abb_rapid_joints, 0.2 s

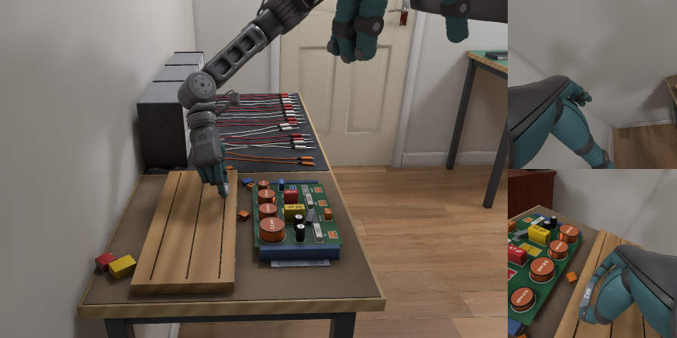R joints 21 56 -50 90 96 -51 -53, 417 -264 59, -22 9 -97, 44 90 -2, 26, tips 15 19 124, 16 75 126, 7 45 63, -11 44 55. L joints 49 60 -30 135 58 -100 53, 449 242 459, 0 0 -100, -100 0 0, 96, tips 15 12 123, 21 -106 124, 4 -106 125, -13 -107 122. Torso joints 482. Base. Camera 702 497 514, -38 -81 -45, -90 43 -1
T_ROB_R: MoveAbsJ [21.1,56.1,-50.4,89.6,95.8,-51.2,-52.6], vmax, fine, tool0;
T_ROB_R: g_MoveTo 25.6;
T_ROB_R: Set_thumb [15.1,19.4,124.2];
T_ROB_R: Set_index [15.9,75.2,125.6];
T_ROB_R: Set_middle [6.7,44.9,62.6];
T_ROB_R: Set_ring [-10.7,43.5,55.4];
T_ROB_L: MoveAbsJ [48.9,59.9,-29.6,135.3,58.4,-100.4,53.4], vmax, fine, tool0;
T_ROB_L: g_MoveTo 96.0;
T_ROB_L: Set_thumb [15.1,12.0,123.1];
T_ROB_L: Set_index [21.1,-105.7,124.2];
T_ROB_L: Set_middle [4.0,-106.2,125.3];
T_ROB_L: Set_ring [-12.5,-106.9,121.5];
Set_torso [482.5];
Set_base [0.0,0.0,0.0];

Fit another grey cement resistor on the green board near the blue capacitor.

T_ROB_R: MoveAbsJ [24.7,51.0,-50.1,79.5,102.5,-61.8,-55.6], vmax, fine, tool0;
T_ROB_R: g_MoveTo 10.6;
T_ROB_R: Set_thumb [15.8,32.4,122.2];
T_ROB_R: Set_index [17.1,61.2,123.1];
T_ROB_R: Set_middle [6.7,44.9,62.5];
T_ROB_R: Set_ring [-10.8,43.6,55.4];
Set_base [0.1,0.1,0.0];
